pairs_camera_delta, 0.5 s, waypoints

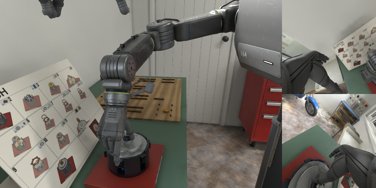R -48 138 479, 8 83 56, -21 56 -80, 48, tips 29 -4 103, 12 77 105, 5 36 62, -8 34 56, -18 32 50. L -74 -123 273, 3 92 38, 100 -5 4, 81, tips 13 10 103, 18 -89 104, 3 -90 105, -11 -90 102, -24 -88 86. Base. Camera 410, -3 -92 -38

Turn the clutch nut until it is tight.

R: position x=+6 y=-11 z=+26 rotation rx=+0.0 ry=-0.5 rz=-0.1 grip=-10 thumb thumb_x=-24 thumb_y=+10 thumb_z=+1 index index_x=+0 index_y=+0 index_z=+0 middle middle_x=+0 middle_y=+0 middle_z=+0 little little_x=+0 little_y=+0 little_z=+0 | L: position x=-3 y=+2 z=-1 rotation rx=+0.0 ry=+0.0 rz=-0.1 | base forward=+0 left=+0 turn_left=+0.1
